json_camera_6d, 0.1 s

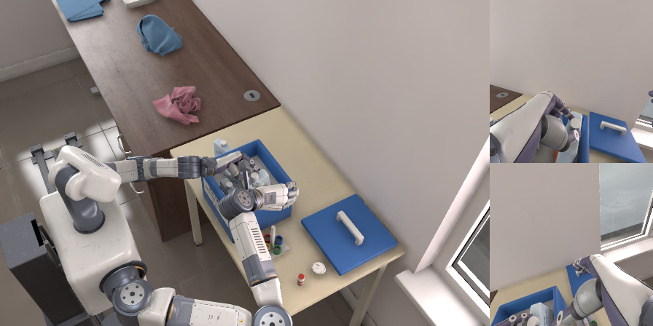R 89 68 1495, 4 -15 99, 100 3 -4, 96, tips 15 -12 123, 21 106 124, 4 106 125, -13 107 122, -28 104 102. L 27 40 1631, 75 58 31, -46 80 -37, 8, tips 15 -31 124, 15 -63 126, 7 -45 62, -10 -43 56, -22 -42 51. Base. Camera 1557, -1 -64 -77
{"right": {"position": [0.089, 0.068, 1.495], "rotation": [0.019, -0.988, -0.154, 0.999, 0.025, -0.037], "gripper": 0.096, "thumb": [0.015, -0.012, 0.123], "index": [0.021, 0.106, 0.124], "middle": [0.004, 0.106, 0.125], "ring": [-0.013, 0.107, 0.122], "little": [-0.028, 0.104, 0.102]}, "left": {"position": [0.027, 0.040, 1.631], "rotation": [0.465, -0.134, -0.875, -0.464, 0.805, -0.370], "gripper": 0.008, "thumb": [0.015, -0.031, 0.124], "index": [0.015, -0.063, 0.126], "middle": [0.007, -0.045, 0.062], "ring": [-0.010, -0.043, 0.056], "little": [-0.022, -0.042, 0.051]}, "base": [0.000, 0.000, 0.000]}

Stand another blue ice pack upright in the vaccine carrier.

{"right": {"position": [0.089, 0.068, 1.494], "rotation": [0.019, -0.988, -0.155, 0.999, 0.025, -0.037], "gripper": 0.096, "thumb": [0.015, -0.012, 0.123], "index": [0.021, 0.106, 0.124], "middle": [0.004, 0.106, 0.125], "ring": [-0.013, 0.107, 0.122], "little": [-0.028, 0.104, 0.102]}, "left": {"position": [0.023, 0.047, 1.626], "rotation": [0.464, -0.134, -0.876, -0.463, 0.806, -0.369], "gripper": 0.000, "thumb": [0.019, -0.063, 0.109], "index": [0.022, -0.030, 0.110], "middle": [0.007, -0.045, 0.062], "ring": [-0.011, -0.043, 0.055], "little": [-0.021, -0.041, 0.051]}, "base": [0.000, 0.000, 0.000]}
